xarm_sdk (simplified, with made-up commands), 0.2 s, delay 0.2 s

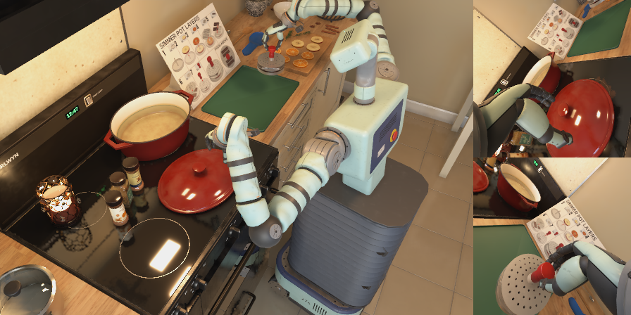R 524 -157 1135, 1 0 -100, 86 50 1, 23, tips 11 22 104, 20 58 106, 5 56 105. L 325 418 1105, 0 0 -100, -96 28 0, 62, tips 13 -2 104, 20 -77 106, 5 -76 105. Base. Camera -268 1085 1996, 43 -55 -71, -78 -62 1
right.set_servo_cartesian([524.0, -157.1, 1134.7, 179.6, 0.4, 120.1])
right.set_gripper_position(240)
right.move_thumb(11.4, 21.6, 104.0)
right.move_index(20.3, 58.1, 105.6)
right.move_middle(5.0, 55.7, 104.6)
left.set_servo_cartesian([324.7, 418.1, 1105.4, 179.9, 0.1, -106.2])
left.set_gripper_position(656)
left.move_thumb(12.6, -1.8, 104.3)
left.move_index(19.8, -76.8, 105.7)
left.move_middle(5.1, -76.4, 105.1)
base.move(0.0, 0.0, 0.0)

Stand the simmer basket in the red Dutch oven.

right.set_servo_cartesian([523.3, -156.6, 1137.0, 179.5, 0.4, 120.2])
right.set_gripper_position(80)
right.move_thumb(13.8, 44.9, 95.9)
right.move_index(17.8, 41.2, 100.4)
right.move_middle(4.5, 47.4, 101.1)
left.set_servo_cartesian([324.0, 418.5, 1105.5, 179.9, 0.0, -106.2])
left.move_thumb(13.2, -0.9, 104.8)
left.move_index(19.8, -77.3, 105.7)
left.move_middle(5.2, -76.6, 105.1)
base.move(-2.9, -12.8, 7.3)
